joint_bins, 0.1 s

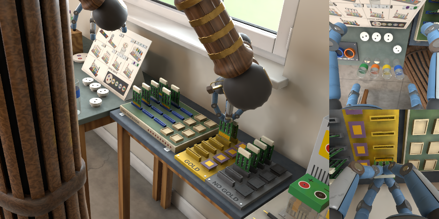R joints 75 36 -101 96 34 -88 4, 565 -303 101, 0 0 -100, 91 42 0, 8, tips 0 -15 176, 12 -4 176, -2 13 177, -13 3 176. L joints -47 43 84 111 -44 -107 67, 597 346 297, 3 2 -100, 49 -87 0, 195, tips 0 110 179, 110 0 179, 0 -110 179, -110 0 179. Torso joints 592. Base. Camera -545 -709 791, 74 45 -50, 55 -84 5

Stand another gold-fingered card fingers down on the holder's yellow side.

128 128 128 127 128 129 128 0 128 128 128 128 128 128 128 128 128 128 127 127 128 128 128 128 128 128 128 255 128 128 128 128 128 128 128 128 128 128 128 128 128 128 128 128
